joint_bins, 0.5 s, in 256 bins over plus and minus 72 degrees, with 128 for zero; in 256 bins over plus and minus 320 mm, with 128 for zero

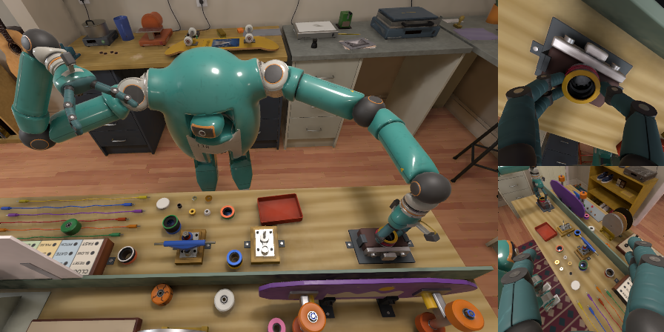R joints 44 74 56 142 -59 97 -65, 278 -239 1214, 61 59 -53, 74 -67 10, 126, tips 0 -75 146, 12 74 147, -12 74 147. L joints 67 73 -42 66 -99 92 -65, 545 497 873, 0 1 -100, 33 -95 -1, 46, tips 0 33 145, 12 -30 146, -12 -31 146. Torso joints 444. Base. Camera 808 72 1543, -67 5 -74, 12 99 -4

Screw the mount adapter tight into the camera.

128 128 128 128 128 128 128 255 128 128 128 128 128 128 128 128 128 128 128 128 128 128 128 137 64 128 128 128 128 128 128 128 128 128 128 128 128 128
